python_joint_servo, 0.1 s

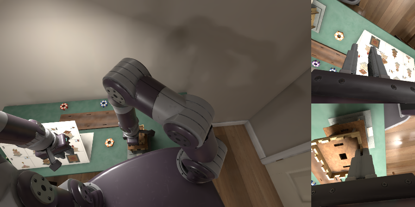R joints -39 29 37 112 -3 3 -33, 278 -11 994, -1 -1 -100, -97 25 0, 3. L joints 19 2 28 132 0 17 -13, 280 267 1121, 1 0 -100, -10 100 0, 24. Torso joints 890. Base. Camera 7 -22 1752, 51 -18 -84, -34 -94 0
right.servo_j([-0.687, 0.501, 0.644, 1.949, -0.060, 0.060, -0.576])
right.gripper.move(0.003)
left.servo_j([0.338, 0.034, 0.484, 2.312, -0.005, 0.301, -0.233])
left.gripper.move(0.024)
torso.move(0.890)
base.move(0.000, 0.000, 0.000)

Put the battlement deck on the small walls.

right.servo_j([-0.689, 0.508, 0.660, 1.934, -0.085, 0.050, -0.549])
right.gripper.move(0.000)
